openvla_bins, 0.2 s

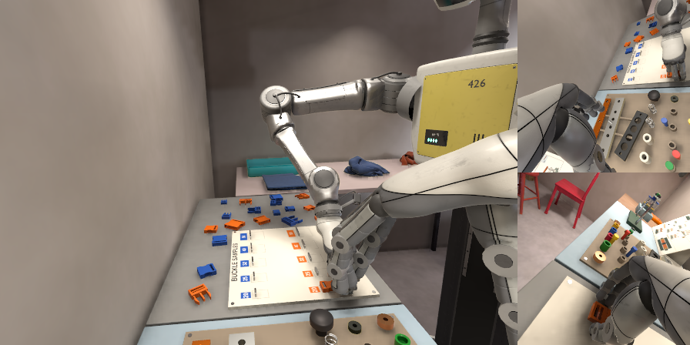R 195 252 623, 5 97 23, 3 23 -97, 35, tips 14 25 134, 25 75 136, 5 76 135, -11 46 62. L 140 104 225, 4 97 24, 74 13 -66, 104, tips 9 10 133, 25 -112 135, 6 -113 135, -11 -113 131. Base. Camera 1224, -4 -97 -23

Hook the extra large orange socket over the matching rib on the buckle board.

128 123 127 128 128 128 126 128 124 128 128 132 128 128 133 128 128 127 131 128 128 128 128 128 128 255 128 128 128 128 128 128 128 128 128 128 128 128 128 128 128
